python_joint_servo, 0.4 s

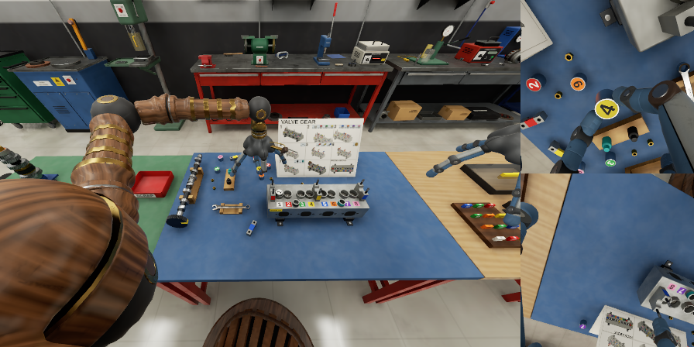R joints 68 101 -80 98 103 -98 -59, 653 -456 302, 0 0 -100, 0 100 0, 195, tips 0 -110 179, 146 0 157, 0 109 179, -146 0 157. L joints 51 94 -94 110 92 -85 98, 647 230 135, 1 0 -100, -78 -62 -1, 25, tips 0 23 179, 124 0 172, 0 -22 178, -126 0 172. Torso joints 267. Base. Head 20 46. Camera 112 27 692, 65 24 -72, 35 -94 0
right.servo_j([1.194, 1.765, -1.389, 1.709, 1.789, -1.718, -1.022])
right.gripper.move(0.195)
right.move_thumb(0.000, -0.110, 0.179)
right.move_index(0.146, 0.000, 0.157)
right.move_middle(0.000, 0.109, 0.179)
right.move_ring(-0.146, 0.000, 0.157)
left.servo_j([0.889, 1.645, -1.637, 1.925, 1.607, -1.481, 1.704])
left.gripper.move(0.025)
left.move_thumb(0.000, 0.023, 0.179)
left.move_index(0.124, 0.000, 0.172)
left.move_middle(0.000, -0.022, 0.178)
left.move_ring(-0.126, 0.000, 0.172)
torso.move(0.267)
base.move(0.000, 0.000, 0.000)
head.move(0.353, 0.799)

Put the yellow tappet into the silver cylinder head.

right.servo_j([1.195, 1.767, -1.387, 1.708, 1.792, -1.720, -1.023])
left.servo_j([0.699, 1.709, -1.563, 1.912, 1.703, -1.534, 1.873])
left.gripper.move(0.011)
left.move_thumb(0.000, 0.017, 0.176)
left.move_index(0.115, 0.000, 0.177)
left.move_middle(0.000, -0.014, 0.174)
left.move_ring(-0.120, 0.000, 0.175)
torso.move(0.265)
